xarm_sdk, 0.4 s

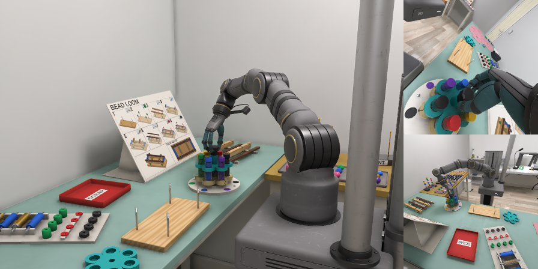R 441 -307 140, 0 0 -100, 28 96 0, 30, tips 14 17 105, 18 60 106, 3 61 106. Base. Camera -102 894 501, 43 -87 -23, -90 -44 -1
arm.set_servo_cartesian([441.1, -307.5, 139.8, -179.8, 0.2, 163.7])
arm.set_gripper_position(317)
arm.move_thumb(13.9, 17.4, 104.7)
arm.move_index(18.5, 59.7, 105.6)
arm.move_middle(3.4, 60.6, 105.7)
base.move(0.0, 0.0, 0.0)

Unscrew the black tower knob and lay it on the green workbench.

arm.set_servo_cartesian([442.4, -308.5, 140.6, -179.8, 0.1, 148.4])
arm.set_gripper_position(388)
arm.move_thumb(13.3, 14.8, 104.8)
arm.move_index(18.5, 63.2, 105.7)
arm.move_middle(3.4, 64.0, 105.9)
base.move(0.1, 0.0, 0.0)
